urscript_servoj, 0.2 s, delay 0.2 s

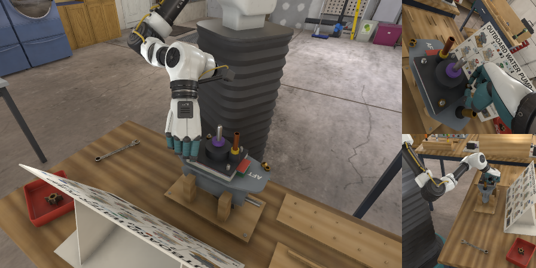R joints -8 47 110 21 -67 43, 417 -461 191, 0 -1 -100, 90 -43 0, 5, tips 18 32 106, 19 60 108, 6 44 74, -10 40 66, -21 39 59. Torso joints 450. Base. Camera 781 -631 562, -70 38 -61, 47 88 1
servoj([-0.1463, 0.8182, 1.9170, 0.3699, -1.1777, 0.7582])
rq_move(242)
set_thumb([0.018, 0.032, 0.106])
set_index([0.019, 0.060, 0.108])
set_middle([0.006, 0.044, 0.074])
set_ring([-0.010, 0.040, 0.066])
set_little([-0.021, 0.039, 0.059])
set_torso([0.450])
set_base([0.000, 0.000, 0.0000])

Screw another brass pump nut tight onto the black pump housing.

servoj([-0.1085, 0.7477, 1.9183, 0.2765, -1.2750, 0.8465])
rq_move(255)
set_thumb([0.019, 0.044, 0.100])
set_index([0.020, 0.049, 0.101])
set_middle([0.006, 0.043, 0.071])
set_ring([-0.010, 0.040, 0.063])
set_little([-0.021, 0.039, 0.058])
set_base([0.000, 0.000, -0.0003])
